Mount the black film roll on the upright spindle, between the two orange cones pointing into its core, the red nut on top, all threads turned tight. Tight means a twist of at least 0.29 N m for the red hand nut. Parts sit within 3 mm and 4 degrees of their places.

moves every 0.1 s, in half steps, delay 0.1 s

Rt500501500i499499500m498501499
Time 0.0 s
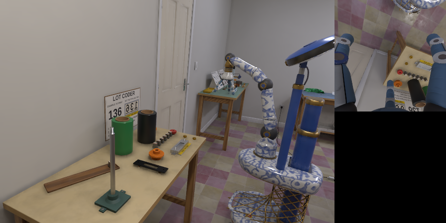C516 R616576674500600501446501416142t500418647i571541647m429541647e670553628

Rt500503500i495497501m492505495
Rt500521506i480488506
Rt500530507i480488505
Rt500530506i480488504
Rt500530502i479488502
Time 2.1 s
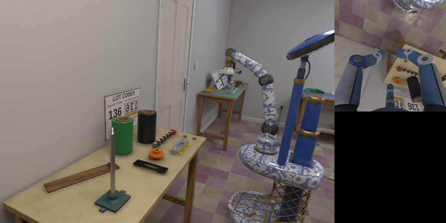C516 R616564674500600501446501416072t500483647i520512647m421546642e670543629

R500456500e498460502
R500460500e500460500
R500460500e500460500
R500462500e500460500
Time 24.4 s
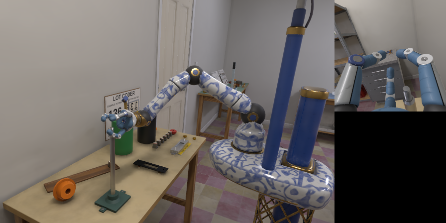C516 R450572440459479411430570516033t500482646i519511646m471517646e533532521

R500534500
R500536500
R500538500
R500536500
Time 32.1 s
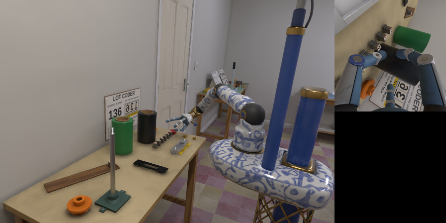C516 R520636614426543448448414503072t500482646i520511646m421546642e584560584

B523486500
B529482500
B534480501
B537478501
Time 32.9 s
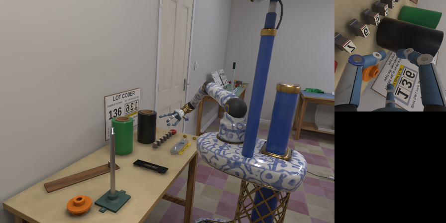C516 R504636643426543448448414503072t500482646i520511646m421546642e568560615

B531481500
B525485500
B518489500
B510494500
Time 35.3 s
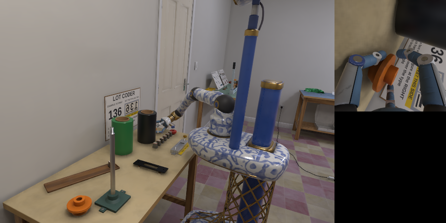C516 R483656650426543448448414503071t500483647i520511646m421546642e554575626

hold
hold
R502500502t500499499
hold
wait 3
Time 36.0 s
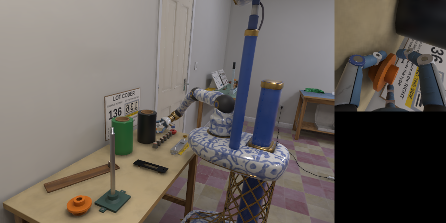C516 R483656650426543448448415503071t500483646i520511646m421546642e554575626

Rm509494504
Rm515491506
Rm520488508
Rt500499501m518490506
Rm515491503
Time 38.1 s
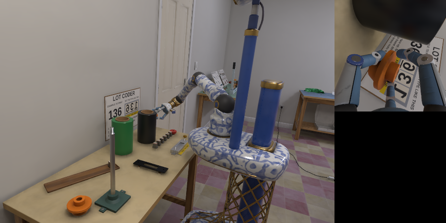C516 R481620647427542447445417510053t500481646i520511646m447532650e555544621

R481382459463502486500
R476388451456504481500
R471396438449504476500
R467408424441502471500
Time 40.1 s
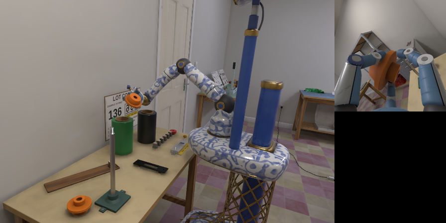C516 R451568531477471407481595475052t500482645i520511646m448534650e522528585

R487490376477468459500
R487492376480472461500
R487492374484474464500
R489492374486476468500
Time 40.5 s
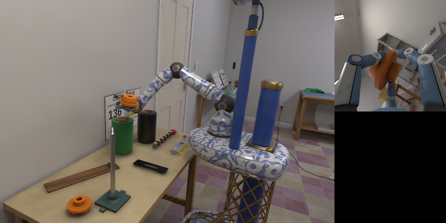C516 R448566502489461409518590460052t500482645i520511646m448534650e513534574

R489496376489480476500
R487498374492484483500e466532431
R487500374497492490500e472526428
R490504378e478524431
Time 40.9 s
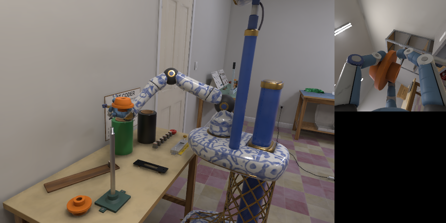C516 R445565474495456410535583457052t500482645i520511646m449534650e505541560

R491510392
R489514410
R491514437
R494512463
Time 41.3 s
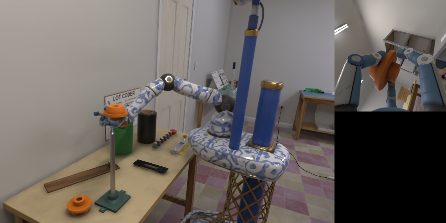C516 R444568454494456410536583457052t500482645i520511646m449535650e502548548

R496508483
R496502498500502500500
R500498502
hold
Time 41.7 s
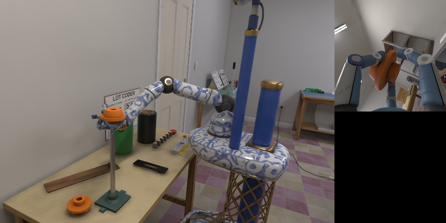C516 R443570452494457410535583457052t500482645i520511646m449535650e501549546

R500500500
R496506503
R491514505502500498500
R494520503
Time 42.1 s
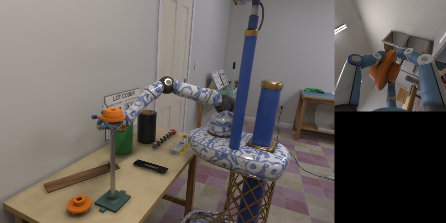C516 R442571452493457410535584458052t500482645i520511646m449535650e501550546

R500524502
R500526500
R500528500
R500530500
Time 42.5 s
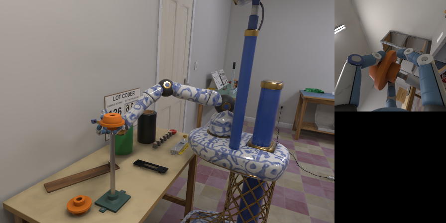C516 R442577452493458410535584458052t500482645i520511646m449535650e500555546

R500532500
R500540500
R500550500
R502562498502502500500
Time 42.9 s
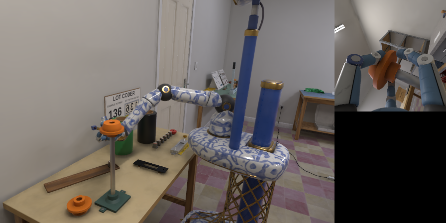C516 R442587453493458410536584458052t500481646i520511646m449534650e499562545

R502570498506502499500e498536486
R502576498514502498500
R500580498523502497500
R502580498527504495500
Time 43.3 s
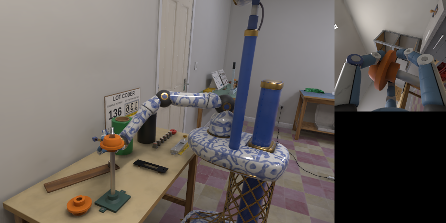C516 R442604453492467406536587466052t500481645i520511646m449533650e498569543

R502580498531504496500
R502582498533504496500
R502580496535504496500
R502578496533504496500
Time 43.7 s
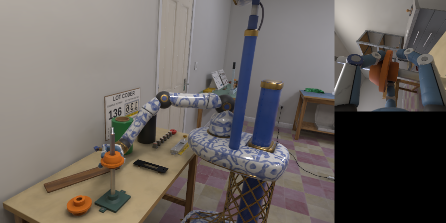C516 R442622453489489401538591486052t500482645i520511646m448532650e498569542

R503576494529504497500
R501574494525504497500
R501568494520504498500
R503560494512502499500t500501503e503526478
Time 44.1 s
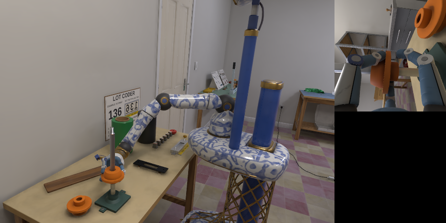C516 R442639453486507401540592501052t500483645i520511646m446531650e498573540

R501552494508502499500t500501504e502530482
R501542492t500504504
R501530494
R499518494t500509498
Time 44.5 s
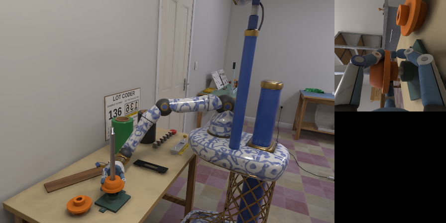C516 R442648453486509401540592503053t500480651i520511646m447529650e499580537

R501514494t500510493
hold
hold
hold
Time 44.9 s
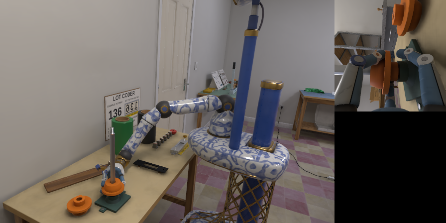C516 R442650453486510401540591503052t500481648i520511646m447530650e499582537

R500500496t500502498
Rt500503497
Rt500505497m493504500
Rt500508496m493504500
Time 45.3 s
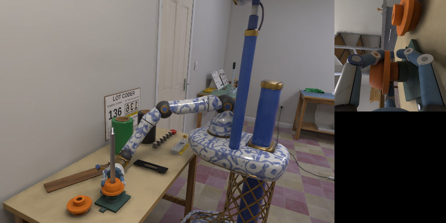C516 R442650453486510401540591503053t500480646i520511646m447531650e499582537

Rt500511497m493504500
Rt500511497m492502499
Rt500510498m492501499
Rt500509499m492498499
Rt500507499m491496499
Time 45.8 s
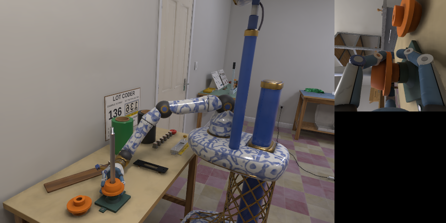C516 R442650453486510402540592503058t500484646i520511646m437538650e499582537

hold
hold
hold
R501498510
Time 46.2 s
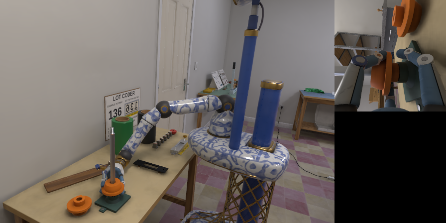C516 R442650453485509402539592503061t500484648i520511646m433538649e499582537

R499496526
R500494546
R501494561
R499496562t500495498m495506497
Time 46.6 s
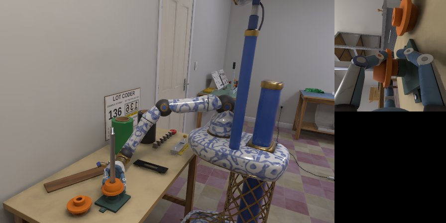C516 R442649461485510402540592504059t500489646i520511646m431537649e498579542

R500496554t500491499m496508497
R500498532t500492501m496510497
Rt500498501m497503498
Rt500501501
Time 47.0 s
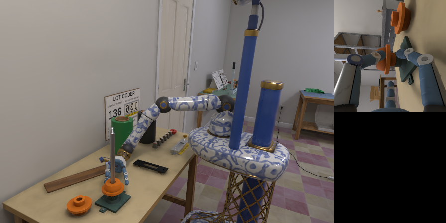C516 R441649469486510402540591504070t500481646i520511646m425546645e498578547

Rm498499499
R500498502t500487501i514508500m522486505
R501482506t500474500i519511500m534479503
R505462513t500470500i522513500m527484501
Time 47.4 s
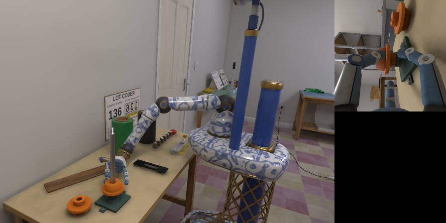C516 R441647469486510402540591504070t500471647i528516647m442534650e498576547

R515442524t500474499i520511500m510494497e500434518
R530428534t500479500i518510500m494503498e505412525
R545426546504498502500t500481500i517510500m488507499
R558432557509498505500t500482500i517510500m485509499
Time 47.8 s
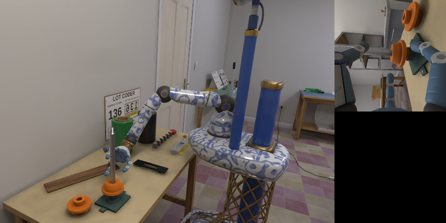C516 R448633477485511402540592505102t500441647i551529647m449529647e500558553

R564440572515498506500t500483499i517510499m484509499
R564444584521496507500t500486500i515509499m485509499
R561448594525494507500e552394522
R557452599527494509500t500494500e556402517
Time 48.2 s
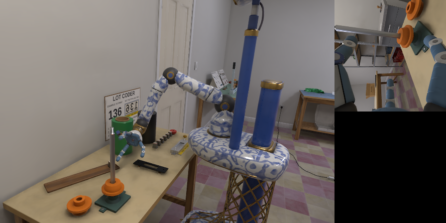C516 R461621495485526405535592519142t500422647i570540646m430540646e509533561

R552456603527494509500t500495499e559412515
R548460606527492507500t500497499
R543462608527492507500t500499500
R539462611529492508500
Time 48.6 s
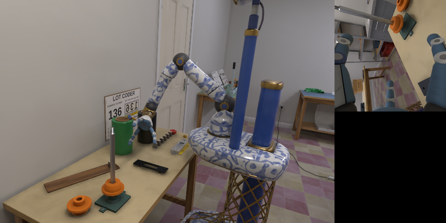C516 R472612518486544411528588539142t500418646i571541646m429541646e523515564

R537464613529492508500
R535466613529490508500
R531466614529490508500
R528466616530490506500
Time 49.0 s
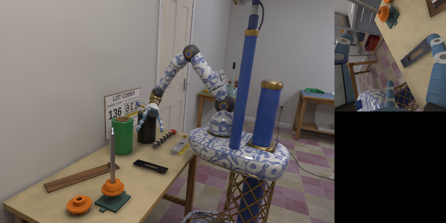C516 R480605544487561422519579559142t500418647i571541646m429541646e535505566

R528468618530490506500
R526470618530490506500
R526472618530488506500
R526474618530488504500
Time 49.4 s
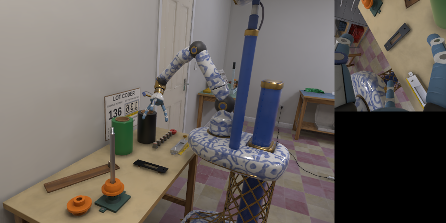C516 R486598570489576436511565575142t500418647i571541646m429541646e542501568

R524474620530488504500
R522476619530488504500
R522476619530490502500
R522478621528490501500e496508516
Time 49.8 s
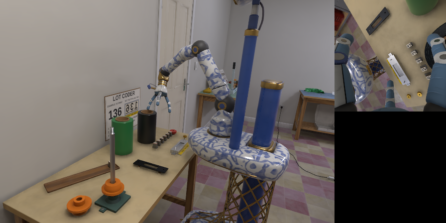C516 R491593596491588453503547588142t500418647i571541646m429541646e545500571

R522482621528488501500
R522484619528488501500
R522484621526488501500
R519486623526488499500
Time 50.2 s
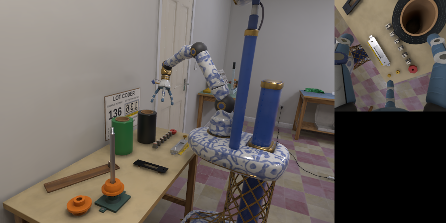C516 R496589623493595470494530595142t500418647i571541646m429541646e543504577

R519492623526488499500
R519494623524490499500
R521498623524490499500
R519506623522490499500
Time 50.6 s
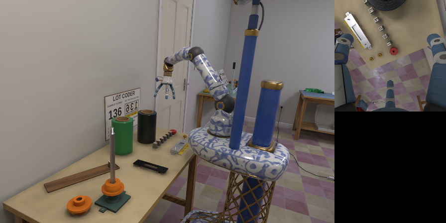C516 R501588650496599486486513598142t500418647i571541646m429541646e541511588

R518514623522492499500
R516520619520492498500
R514528600516492498500
R513534580512494499500
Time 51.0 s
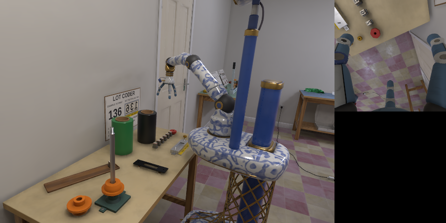C516 R505592675498600499480501598142t500418647i571541646m429541646e540524602

R507532555510496499500
R504526535
R502514516504500500500
hold
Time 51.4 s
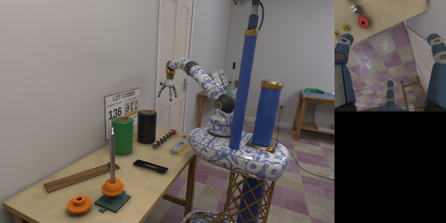C516 R506598684499600503478497598142t500418647i571541646m429541646e540531607

hold
hold
hold
B500504500
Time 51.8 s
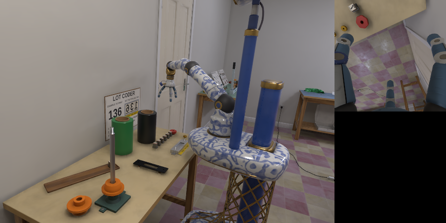C516 R506597684498600504478496598142t500418647i571541646m429541646e540531607

B499511500
B498520500
B498527500
B497533499
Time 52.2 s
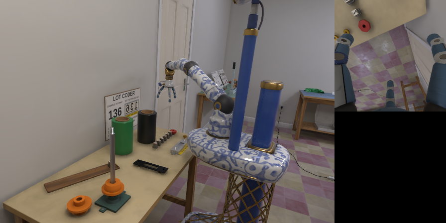C516 R503597677498600504478496598142t500418647i571541646m429541646e536531600

B497539499
B496545500
B496549500
B496551499
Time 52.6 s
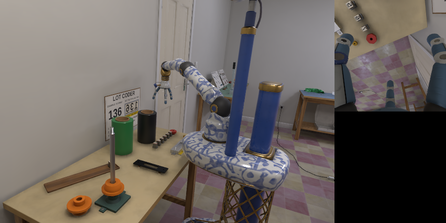C516 R494597660498600504478496598142t500418647i571541646m429541646e528531582

B496552499
B495553500
B495553500
B496551499
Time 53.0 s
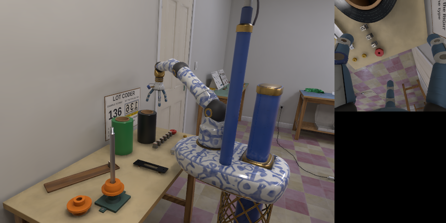C516 R483597639498600504479496598142t500418647i571541646m429541646e517531561

B496548499
B496544500
B497538500
B498532500
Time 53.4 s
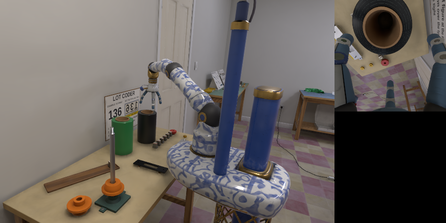C516 R475597621498600504479496598142t500418647i571541646m429541646e508531544

B498526500
B498518500
B499510500
hold
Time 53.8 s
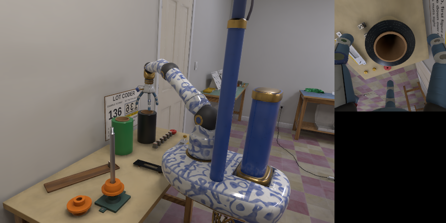C516 R471597613499600504479496598142t500418647i571541646m429541646e504531536

hold
hold
hold
hold
hold
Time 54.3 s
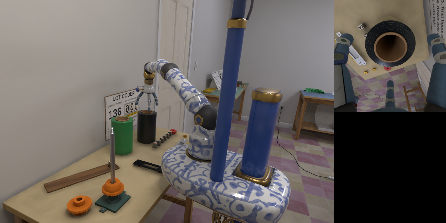C516 R471597614498600504479496598142t500418647i571541646m429541646e504531536

R500514500t500505500i495497500m505497500
R500530502
R502542504t500505500i495497500
R502548504t500504500i496497500m504498500
